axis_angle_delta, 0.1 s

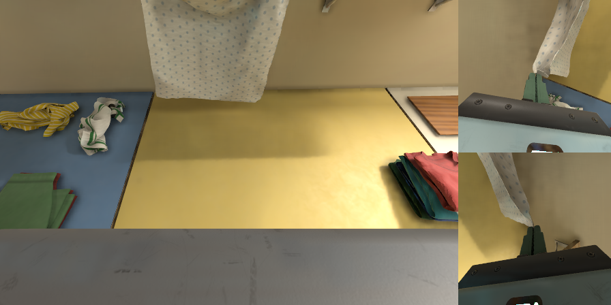R 676 -137 437, 56 13 -82, 82 -1 57, 2. L 678 199 440, 57 -15 -81, -82 0 -58, 1. Base. Head 0 58. Camera 190 0 516, 53 0 -85, 0 -100 0

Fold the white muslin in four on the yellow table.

right position: 0.0 0.0 0.0; rotation: -0.09 -0.98 0.19 0.1; gripper: 0.0
left position: 0.0 0.0 0.0; gripper: 0.0
base: 0.0 0.0 0.0
